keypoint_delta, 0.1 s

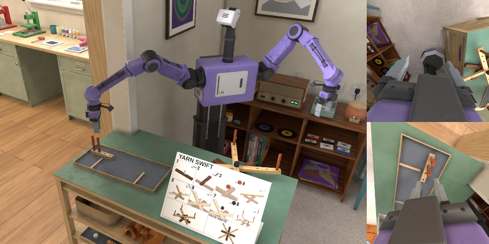R -437 894 1455, 1 100 0, -10 0 99, 32. L 779 773 1504, 0 100 0, -78 0 -63, 94. Base. Camera 1075, 2 50 87, 100 -3 0

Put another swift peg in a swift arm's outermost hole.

R497515503497500499498501499 L501500500 B500500500
